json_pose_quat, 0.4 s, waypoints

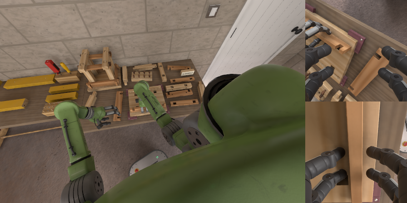R 465 -184 62, 0 0 -100, -94 35 0, 29, tips 19 -22 146, 18 22 146, -18 23 146, -18 -23 146. L 445 39 199, 0 -50 -87, 0 87 -50, 69, tips 18 43 146, 18 -43 146, -18 -43 147, -18 43 146. Base. Head -31 59. Camera 90 -35 834, 44 -26 -86, -51 -86 0
{"right": {"position": [0.465, -0.184, 0.062], "rotation": [0.001, 0.570, -0.821, 0.000], "gripper": 0.029, "thumb": [0.019, -0.022, 0.146], "index": [0.018, 0.022, 0.146], "middle": [-0.018, 0.023, 0.146], "ring": [-0.018, -0.023, 0.146]}, "left": {"position": [0.445, 0.039, 0.199], "rotation": [0.002, 0.000, -0.966, 0.258], "gripper": 0.069, "thumb": [0.018, 0.043, 0.146], "index": [0.018, -0.043, 0.146], "middle": [-0.018, -0.043, 0.147], "ring": [-0.018, 0.043, 0.146]}, "base": [0.000, 0.000, 0.000], "head": [-0.537, 1.037]}

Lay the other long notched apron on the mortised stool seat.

{"right": {"position": [0.465, -0.185, 0.138], "rotation": [0.000, 0.570, -0.822, 0.001], "gripper": 0.032, "thumb": [0.019, -0.024, 0.146], "index": [0.018, 0.023, 0.146]}, "left": {"position": [0.505, 0.024, 0.150], "rotation": [0.003, -0.106, -0.984, 0.145], "gripper": 0.071, "middle": [-0.018, -0.044, 0.147], "ring": [-0.018, 0.044, 0.146]}}
